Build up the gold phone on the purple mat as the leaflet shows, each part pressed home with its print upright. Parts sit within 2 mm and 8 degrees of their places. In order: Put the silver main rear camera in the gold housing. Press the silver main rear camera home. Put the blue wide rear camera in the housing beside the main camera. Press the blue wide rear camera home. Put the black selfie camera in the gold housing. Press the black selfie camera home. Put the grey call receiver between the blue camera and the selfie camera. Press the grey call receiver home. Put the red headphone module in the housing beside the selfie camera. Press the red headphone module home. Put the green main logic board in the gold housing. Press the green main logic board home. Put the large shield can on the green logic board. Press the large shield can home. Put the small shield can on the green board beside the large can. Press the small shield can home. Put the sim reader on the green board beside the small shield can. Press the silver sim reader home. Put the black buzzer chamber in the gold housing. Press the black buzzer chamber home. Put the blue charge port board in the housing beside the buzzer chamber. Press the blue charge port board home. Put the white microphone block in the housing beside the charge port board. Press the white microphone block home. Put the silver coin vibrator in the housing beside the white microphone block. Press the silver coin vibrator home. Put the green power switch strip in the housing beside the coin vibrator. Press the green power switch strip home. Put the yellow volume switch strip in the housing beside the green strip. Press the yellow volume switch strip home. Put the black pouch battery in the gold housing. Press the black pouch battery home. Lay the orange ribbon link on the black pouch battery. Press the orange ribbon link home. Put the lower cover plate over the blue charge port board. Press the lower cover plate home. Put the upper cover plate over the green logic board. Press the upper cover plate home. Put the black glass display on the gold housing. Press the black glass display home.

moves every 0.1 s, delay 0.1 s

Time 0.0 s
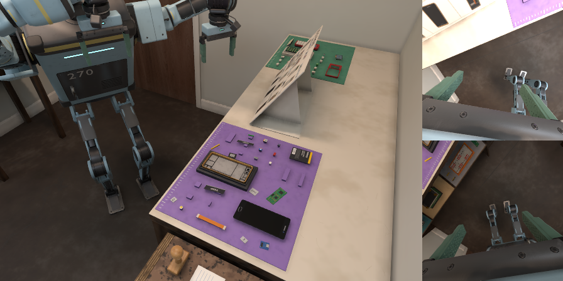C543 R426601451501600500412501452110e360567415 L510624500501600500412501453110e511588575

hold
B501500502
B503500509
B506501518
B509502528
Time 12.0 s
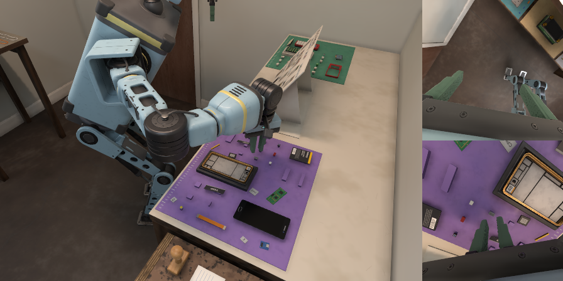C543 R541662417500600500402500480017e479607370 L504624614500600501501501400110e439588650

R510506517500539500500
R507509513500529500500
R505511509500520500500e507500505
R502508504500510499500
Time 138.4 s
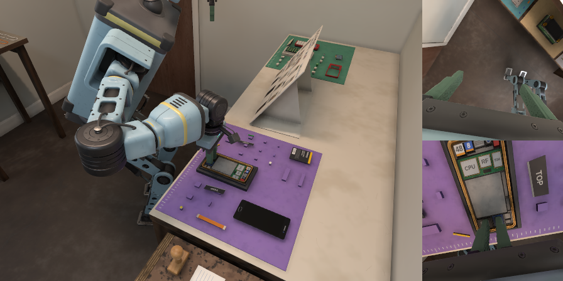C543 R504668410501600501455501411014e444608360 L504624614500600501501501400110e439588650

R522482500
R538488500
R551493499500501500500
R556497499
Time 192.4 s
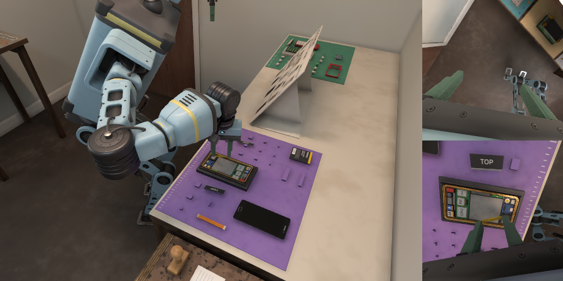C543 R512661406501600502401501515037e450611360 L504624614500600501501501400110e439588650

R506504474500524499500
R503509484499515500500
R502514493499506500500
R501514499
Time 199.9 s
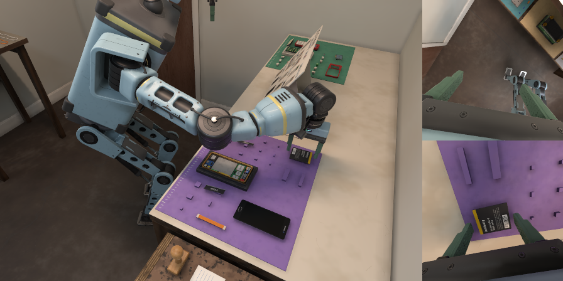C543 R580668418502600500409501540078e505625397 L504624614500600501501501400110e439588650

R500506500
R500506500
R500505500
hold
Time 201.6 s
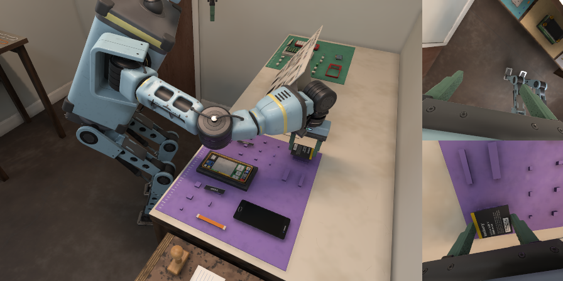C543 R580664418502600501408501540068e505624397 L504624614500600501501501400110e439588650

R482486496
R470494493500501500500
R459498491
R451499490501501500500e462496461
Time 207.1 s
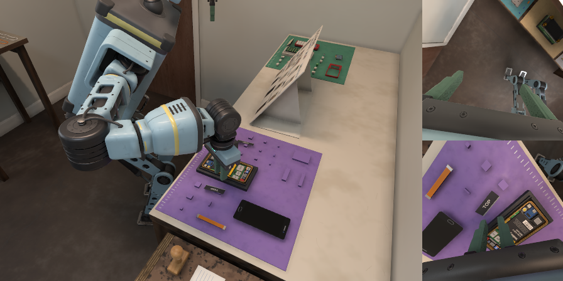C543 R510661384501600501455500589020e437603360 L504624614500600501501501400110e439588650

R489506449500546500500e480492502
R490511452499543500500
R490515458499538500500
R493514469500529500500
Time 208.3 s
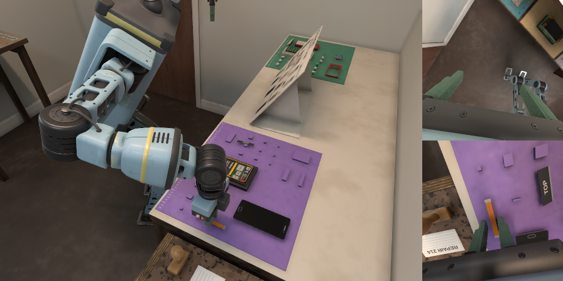C543 R504670354502600500546499589020e428597361 L504624614500600501501501400110e439588650

R500506500
hold
hold
hold
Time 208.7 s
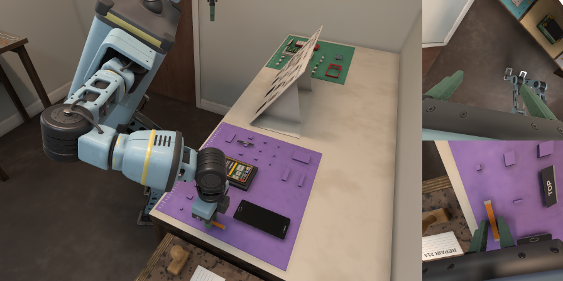C543 R504672354502600500546499589020e428597361 L504624614500600501501501400110e439588650

R500500501500500500489
hold
hold
hold
R500497499
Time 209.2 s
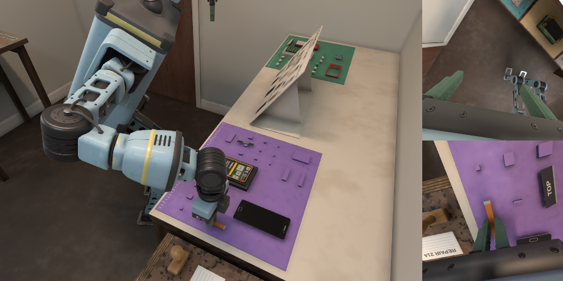C543 R504672354502600500546499589010e428597361 L504624614500600501501501400110e439588650

R500492500
R500484500
R500478500
R502477506
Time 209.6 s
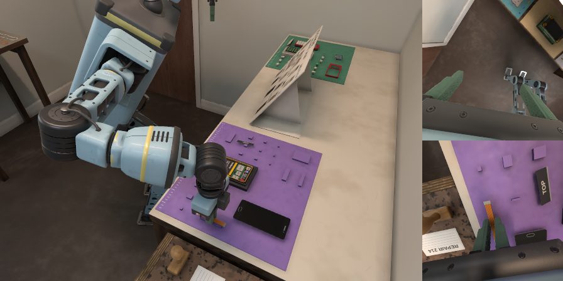C543 R504667354502600500546499589010e428596361 L504624614500600501501501400110e439588650

R504481516
R506488530
R509495544e508508498
R511499552e514513497
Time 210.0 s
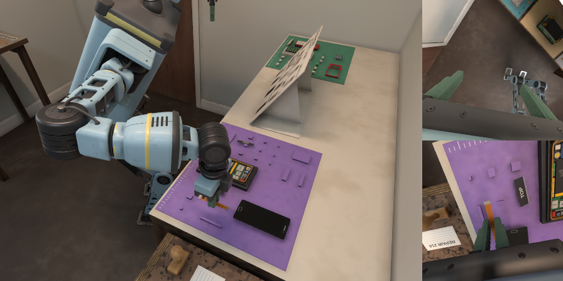C543 R506660364502600500546499589010e428596361 L504624614500600501501501400110e439587650

R511500555
R511500554
R511501554
R510504548
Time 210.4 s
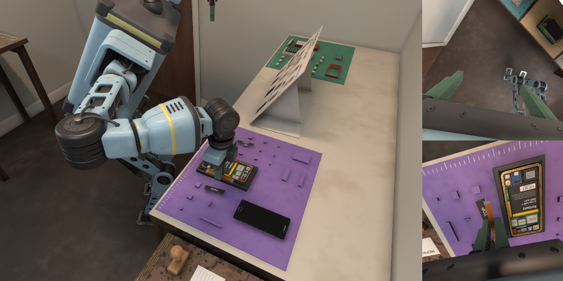C543 R511659388501600500546499589010e436602360 L504624614500600501501501400110e439588650

R507509536
R504513521
R501518508501499500500
R500517502
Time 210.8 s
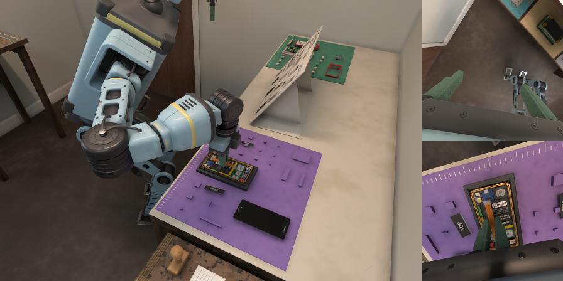C543 R513664402501600500546499589010e447609360 L504624614500600501501501400110e439588650

R500511499
R500505500
hold
R500500500
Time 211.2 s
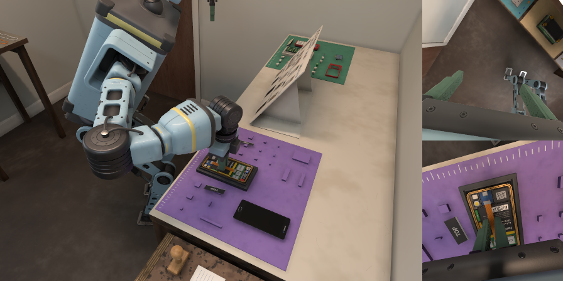C543 R513668402501600501545499589010e447610360 L504624614500600501501501400110e439588650

hold
hold
R500500500500500500507
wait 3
R500498500
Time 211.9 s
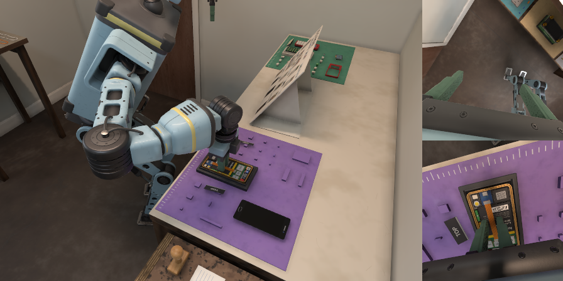C543 R513668402501600501545499589017e447610360 L504624614500600501501501400110e439588650

R500495500
R502495503
R505498508
R505502509
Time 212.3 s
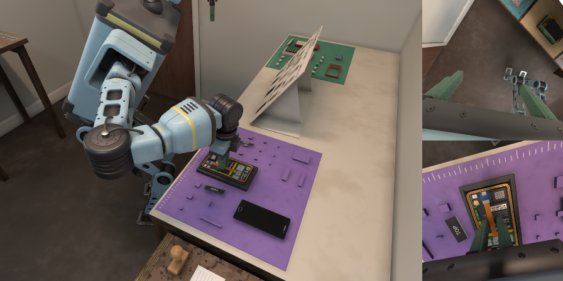C543 R514666403501600501545499589017e447610360 L504624614500600501501501400110e439588650

R503506505
R500509501
R500511500
R500513500
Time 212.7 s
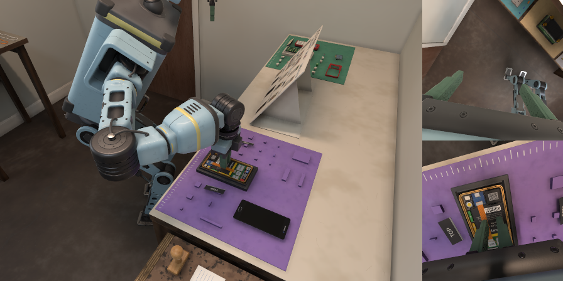C543 R515668405502600501545499589017e450612360 L504624614500600501501501400110e439588650

hold
R499512500
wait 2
R499500500
R500489501
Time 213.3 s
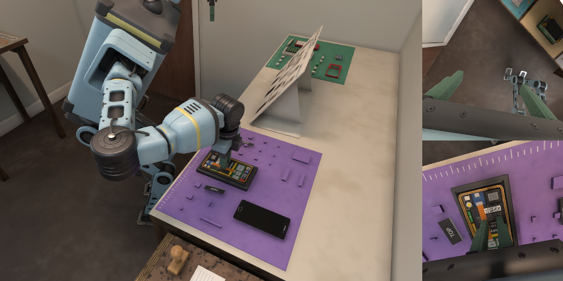C543 R515668405502600500545499589017e450613360 L504624614500600501501501400110e439588650

R502482504500494500500
R505482509498487501500
R509490515496478503500e527512506
R513497520494470504500e536516510
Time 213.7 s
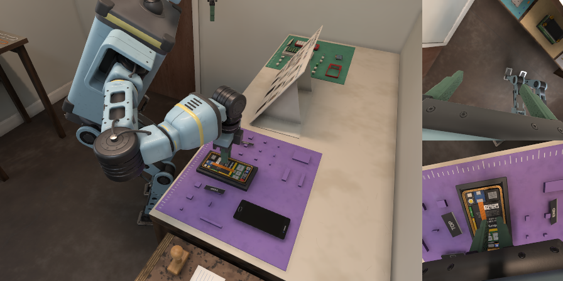C543 R516662406500600499536501593017e453614361 L504624614500600501501501400110e439588650

R515500523493464505500e543520516
R516500526494461507500e545515519
R517500527494459509500e546501521
R518500527494459510500e544487521
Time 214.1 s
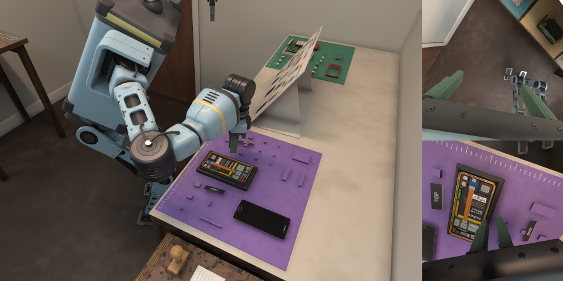C543 R522661416496599489484510598017e471621367 L504624614500600501501501400110e439588650

R518500527495459511500e541482523
R517500526496460511500e537478524
R516503524497464512500e534477526
R514507521497468511500e528478524
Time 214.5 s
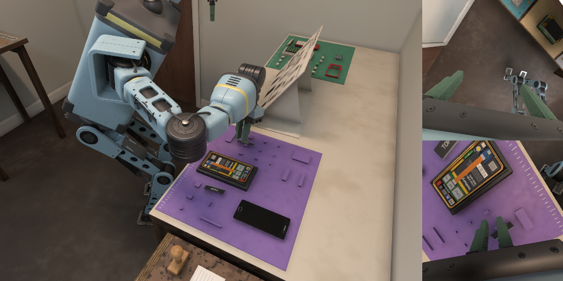C543 R530661428492597476428511568017e490614378 L504624614500600501501501400110e439588650

R511510516498476509500e521483520
R507511511499484506500e514489515
R504507505500492503500e507496508
Re501499501
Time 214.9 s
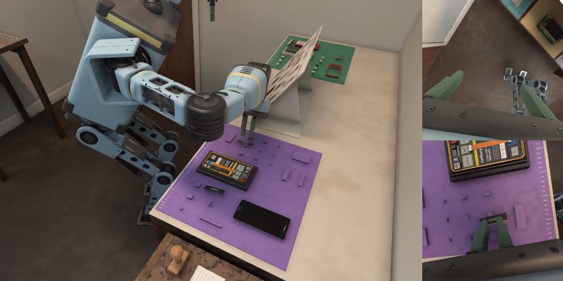C543 R534665435489594468407501536017e500606387 L504624614500600501501501400110e439588650

hold
hold
R499504498510500496540
R497507495518500493540
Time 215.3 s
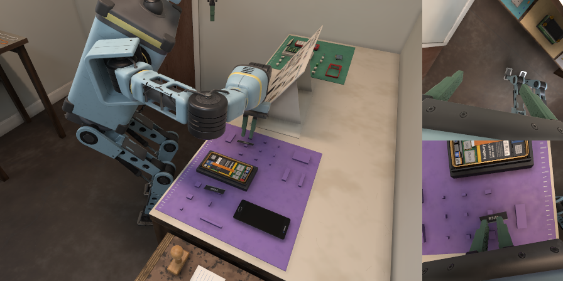C543 R535666436489594468406501535017e500606388 L504624614500600501501501400110e439588650

R497507494513500495540
R499507497505500499529
R500508500
R500508499
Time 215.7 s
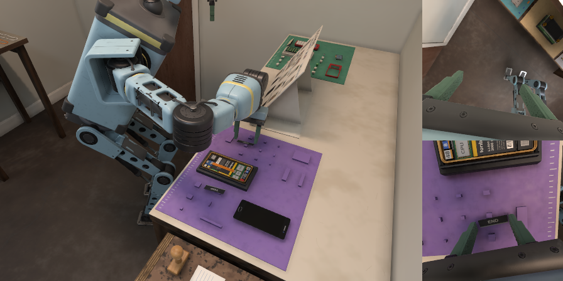C543 R534669434495599485406500534068e492608379 L504623614500600501501501400110e439588650

R499507499
R499505499
hold
hold
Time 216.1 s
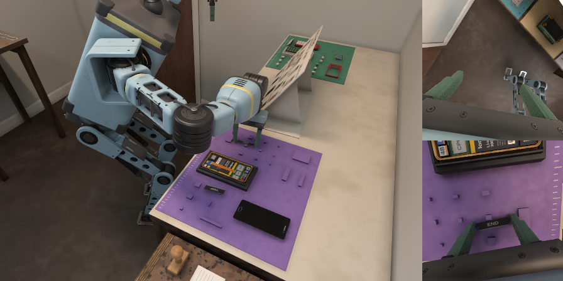C543 R534672434495599485406500535068e492610379 L504624614500600501501501400110e439588650

hold
R500500500500500500489
hold
hold
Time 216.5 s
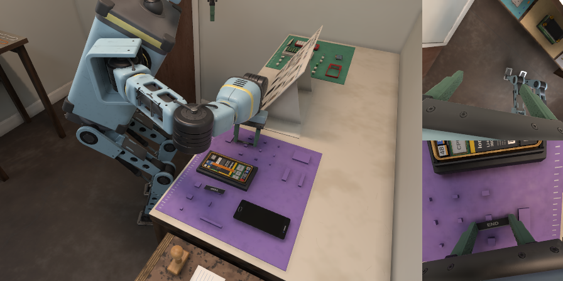C543 R534672434495599485406500535060e492610379 L504624614500600501501501400110e439588650

hold
R500499500
R500494500
R500488500
R500481500
R499477499500499500500
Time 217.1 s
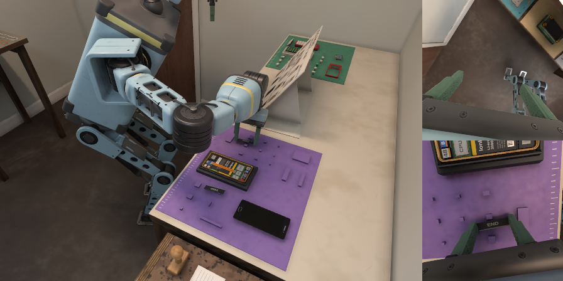C543 R534669434495599485406500535059e492609379 L504624614500600501501501400110e439588650

R496479496501494501500
R490486492503487503500
R483493486506477505500e479496485
R478498480507468506500
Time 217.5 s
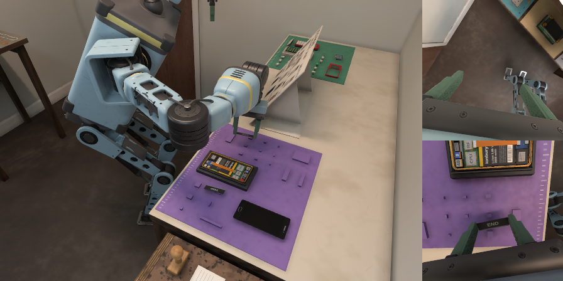C543 R532661432494599487403498525059e489606377 L504624614500600501501501400110e439588650

R473500476509462506500
R469501475510458506500
R468500474511457504500
R469500473512457504500
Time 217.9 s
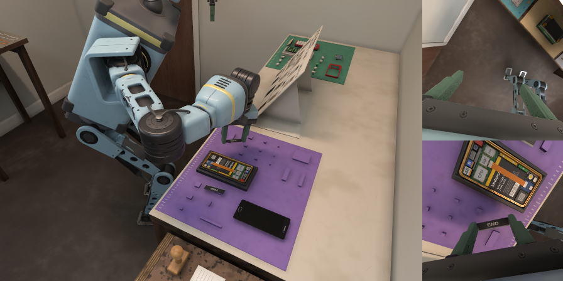C543 R520660422491600495405490469059e473607367 L504624614500600501501501400110e439588650

R471500475511460503500
R475501478510464501500
R481506483508473501500
R488510489505482501500
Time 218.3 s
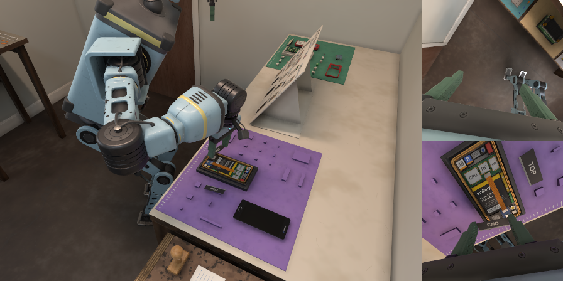C543 R508660411488599506440497420059e453608361 L504624614500600501501501400110e439588650

R494511495502490500500
R498509498
R500505500
hold
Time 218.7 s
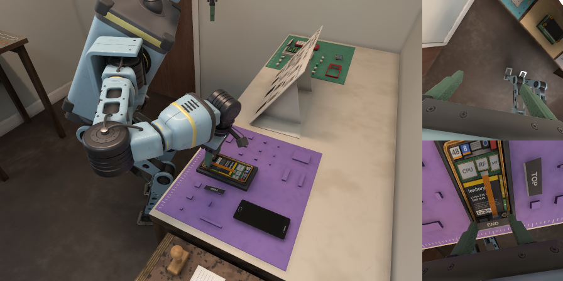C543 R504665408487599508455501411059e447608360 L504624614500600501501501400110e439588650

R500500500
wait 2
R500501500
R500503500
R500504500
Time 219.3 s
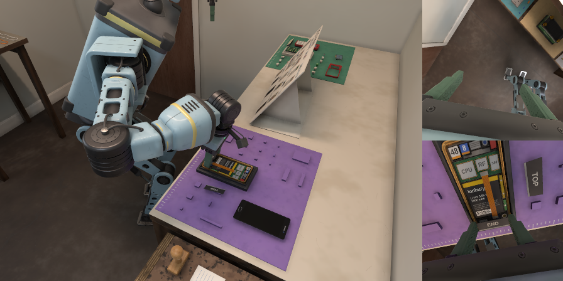C543 R504665408487599508455501411059e448608360 L504624614500600501501501400110e439588650

R500503500
hold
hold
hold
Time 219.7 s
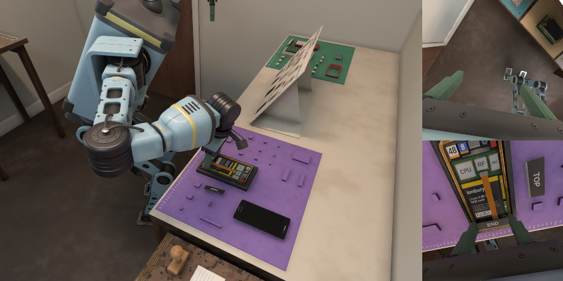C543 R504666408487599508455501411059e448608360 L504624614500600501501501400110e439588650

R500500500501500500505
hold
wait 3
R500499500
R500498500
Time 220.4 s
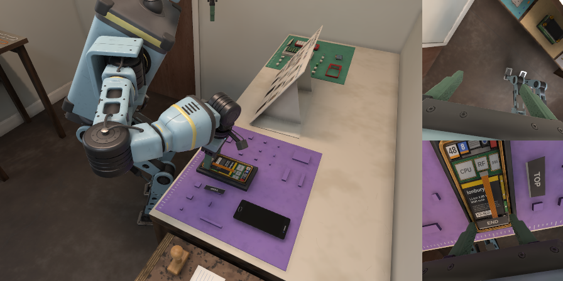C543 R504666408487599509455502411064e447608360 L504624614500600501501501400110e439588650

hold
hold
hold
R500500500500500500460
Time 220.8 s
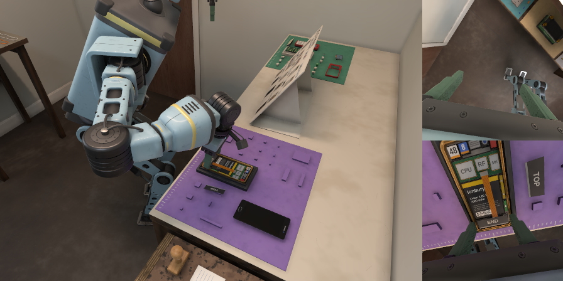C543 R504666408487599509455502411064e447608360 L504624614500600501501501400110e439588650

R500500500500500500460
R500500500500500500465
hold
hold
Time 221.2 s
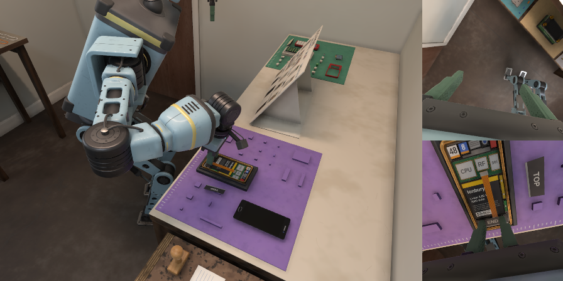C543 R504666408487599509455502411020e447608360 L504624614500600501501501400110e439588650

hold
R499501501497500496500
R498502502494500488500
R497503502494500487500
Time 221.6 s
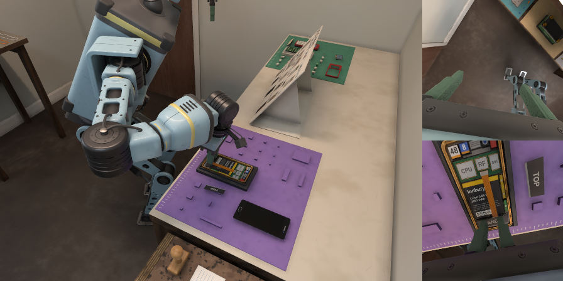C543 R504666408492599506455501411020e447608360 L504624614500600501501501400110e439588650

R498505501497500493500
R500508500
R501511500
R500512499
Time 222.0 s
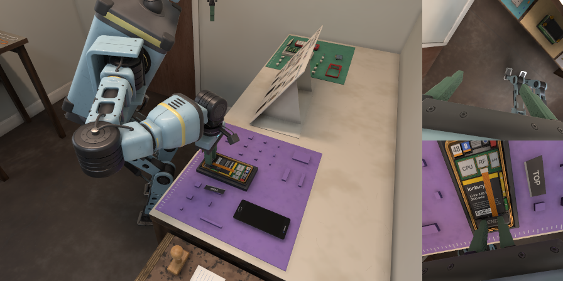C543 R503668409501600501455502411020e442608360 L504624614500600501501501400110e439588650

R500512499
hold
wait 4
R500501499
R501490499500501501500
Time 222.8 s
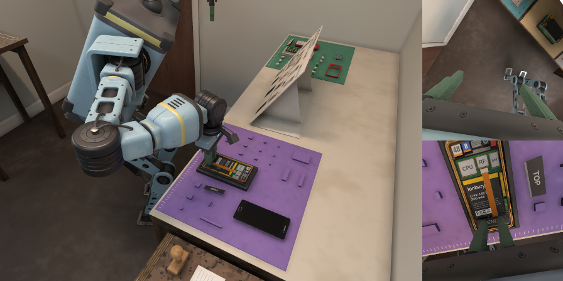C543 R503668409502600501455502411020e442608360 L504624614500600501501501400110e439588650

R501485496499507501500
R501486492497514501500
R502492486495523500500
R503497482493532500500
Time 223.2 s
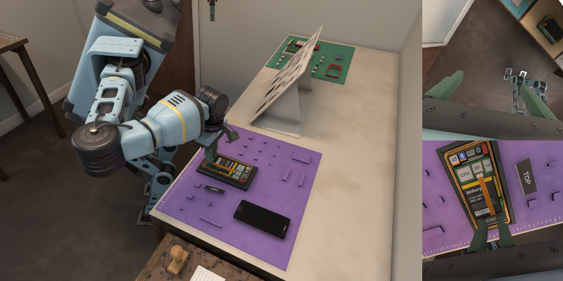C543 R504663407500600499446499416020e442608360 L504624614500600501501501400110e439588650

R503500478491539499500
R504500476490542498500
R504500474489543496500
R504500474489543495500
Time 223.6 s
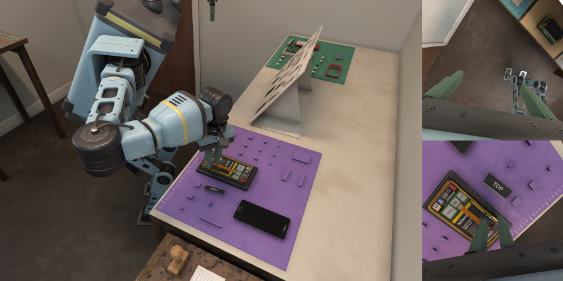C543 R505662397497599488409492459020e443608360 L504624614500600501501501400110e439588650

R503501477490539494500
R502502480490534493500
R502506484492526494500
R502509489495518496500
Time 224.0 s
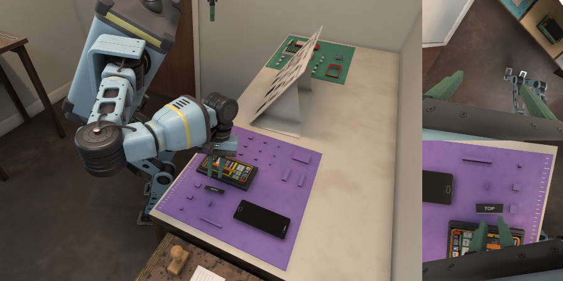C543 R507663387495597475402499518020e444608360 L504624614500600501501501400110e439588650

R501507495497509498500
hold
hold
hold
